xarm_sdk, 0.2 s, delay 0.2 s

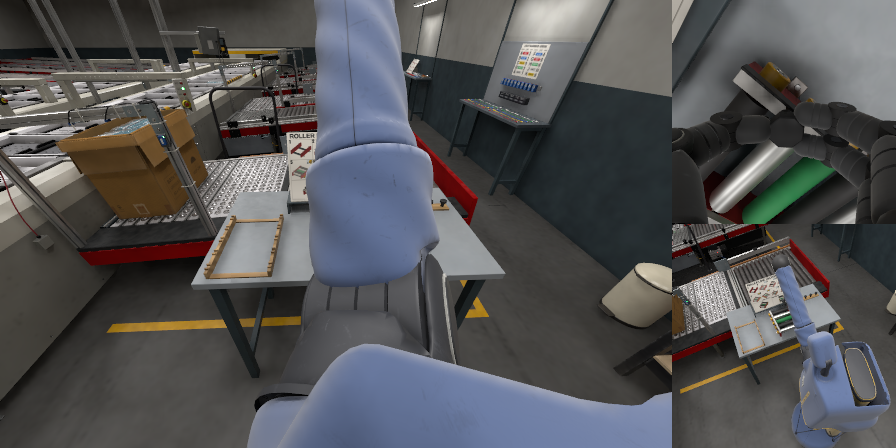R 179 -953 99, 0 1 -100, -84 55 0, 17, tips 0 -21 157, 15 18 159, -15 19 160. Base. Head -74 37. Camera 77 -93 654, 22 -77 -60, -96 -28 0
arm.set_servo_cartesian([179.4, -953.4, 99.3, 179.9, 0.4, -123.1])
arm.set_gripper_position(96)
arm.move_thumb(0.0, -21.4, 156.9)
arm.move_index(15.2, 17.6, 159.3)
arm.move_middle(-15.2, 18.8, 159.6)
base.move(0.0, 0.0, 0.0)
head.move(-73.8, 36.7)

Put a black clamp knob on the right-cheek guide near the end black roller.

arm.set_servo_cartesian([179.2, -952.8, 95.6, 179.4, -0.1, -174.2])
arm.set_gripper_position(14)
arm.move_thumb(0.0, -5.7, 150.1)
arm.move_index(15.2, 3.9, 152.5)
arm.move_middle(-15.2, 3.0, 151.7)
base.move(0.0, 0.1, 0.0)
